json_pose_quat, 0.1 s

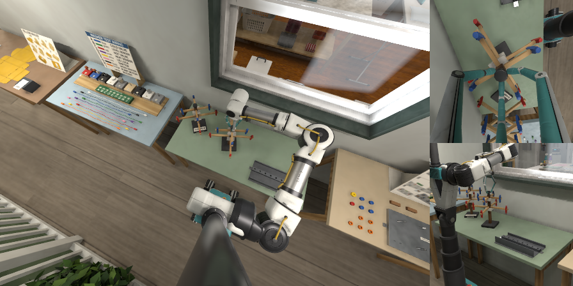R 521 94 315, 0 0 -100, -74 67 0, 28, tips 0 -22 199, 17 11 199, -16 10 199. Base. Camera 38 19 1180, 35 15 -92, 39 -92 0
{"arm": {"position": [0.521, 0.094, 0.315], "rotation": [0.000, 0.407, -0.913, 0.001], "gripper": 0.028, "thumb": [0.000, -0.022, 0.199], "index": [0.017, 0.011, 0.199], "middle": [-0.016, 0.010, 0.199]}, "base": [0.000, 0.000, 0.000]}

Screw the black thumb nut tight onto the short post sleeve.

{"arm": {"rotation": [0.001, 0.083, -0.997, 0.000], "gripper": 0.013, "thumb": [0.000, -0.013, 0.196], "index": [0.005, 0.004, 0.195], "middle": [-0.006, 0.002, 0.195]}}
